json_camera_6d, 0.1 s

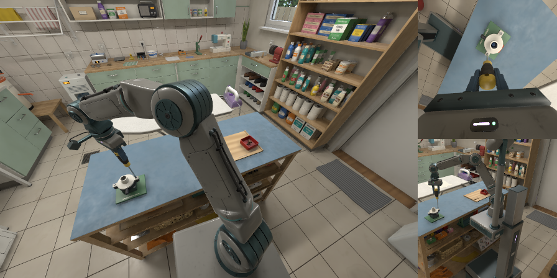R -366 70 581, 2 71 71, -87 -33 36, 31. Base. Head -18 44. Camera 708, 0 -72 -70
{"arm": {"position": [-0.366, 0.070, 0.581], "rotation": [-0.488, 0.622, -0.613, -0.873, -0.334, 0.356], "gripper": 0.031}, "base": [0.000, 0.000, 0.000], "head": [-0.308, 0.770]}

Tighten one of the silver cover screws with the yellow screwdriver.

{"arm": {"position": [-0.366, 0.066, 0.579], "rotation": [-0.473, 0.628, -0.618, -0.881, -0.324, 0.345], "gripper": 0.022}, "base": [0.000, 0.000, 0.000], "head": [-0.307, 0.770]}
